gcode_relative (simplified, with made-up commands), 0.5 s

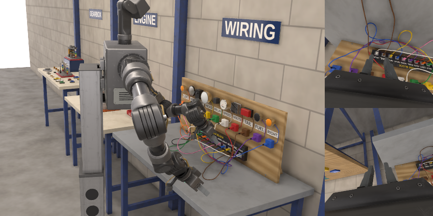R 337 -424 137, 68 18 -71, -25 97 0, 30. L 526 21 177, 61 19 -77, -31 95 0, 30. Base. Camera -91 -1711 865, 18 95 -27, 98 -18 3

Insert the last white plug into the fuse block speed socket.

M2
